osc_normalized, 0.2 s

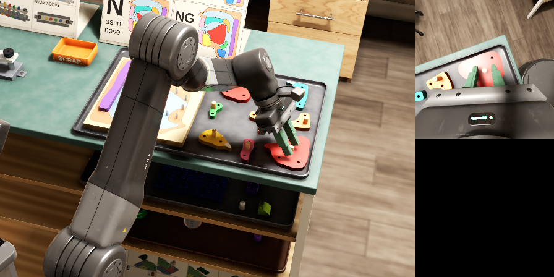R 652 -94 38, 6 -51 -86, -99 -13 0, 29. Base. Camera -416 -621 1168, 59 43 -69, 60 -80 2

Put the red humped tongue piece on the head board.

[0.000, 0.004, -0.003, 0.000, 0.000, 0.000, 0.99, 0.000, 0.000, 0.000]
